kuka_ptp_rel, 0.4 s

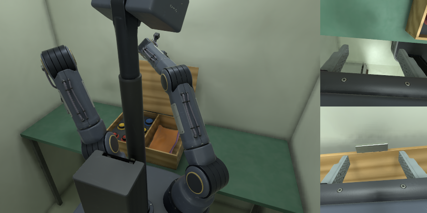R joints -56 58 -21 43 -41 54 55, 642 168 436, 84 0 -54, 0 -100 0, 90. L joints 16 6 -32 100 -12 61 -43, 293 512 221, 0 0 -100, 0 -100 0, 90. Torso joints 512. Base. Camera -418 -210 846, 79 28 -54, 34 -94 0

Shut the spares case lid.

R: PTP_REL {A1 -0.25, A2 0.88, A3 -0.76, A4 -1.15, A5 -0.92, A6 -0.53, A7 0.57}
L: PTP_REL {A1 1.25, A2 0.88, A3 -0.58, A4 -1.58, A5 1.18, A6 0.39, A7 -2.25}
